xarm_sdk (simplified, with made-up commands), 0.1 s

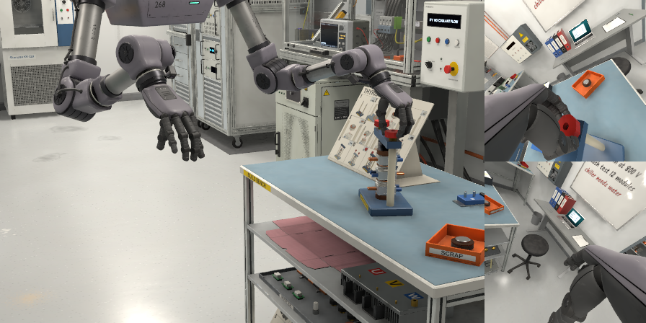R 503 -368 314, 0 0 -100, 100 0 0, 96, tips 15 -12 123, 26 105 124, 5 106 125, -16 106 122, -40 102 103. L 559 359 240, 0 1 -100, -100 0 0, 32, tips 17 -21 124, 22 -68 125, 5 -68 125, -12 -42 56, -28 -40 51. Base. Camera 1614 -1287 657, -69 68 -25, 71 71 -1
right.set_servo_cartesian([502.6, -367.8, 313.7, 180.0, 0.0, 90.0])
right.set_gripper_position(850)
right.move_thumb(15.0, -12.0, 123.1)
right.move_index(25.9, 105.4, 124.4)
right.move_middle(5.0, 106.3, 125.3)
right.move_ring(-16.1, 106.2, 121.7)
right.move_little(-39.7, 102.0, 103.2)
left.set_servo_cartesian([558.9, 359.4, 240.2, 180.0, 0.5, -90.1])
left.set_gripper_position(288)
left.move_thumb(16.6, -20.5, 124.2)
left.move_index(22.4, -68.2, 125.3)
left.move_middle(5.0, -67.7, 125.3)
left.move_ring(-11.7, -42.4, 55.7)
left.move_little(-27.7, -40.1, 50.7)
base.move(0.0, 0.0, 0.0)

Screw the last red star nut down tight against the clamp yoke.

right.set_servo_cartesian([502.4, -367.4, 313.4, 180.0, 0.0, 90.0])
left.set_servo_cartesian([556.9, 361.7, 240.2, 180.3, -0.1, -110.1])
left.set_gripper_position(157)
left.move_thumb(17.5, -54.9, 112.3)
left.move_index(20.4, -49.1, 119.1)
left.move_middle(5.0, -49.9, 118.0)
left.move_ring(-11.6, -42.5, 55.6)
left.move_little(-27.3, -39.3, 51.3)
base.move(-0.2, 0.0, 0.0)
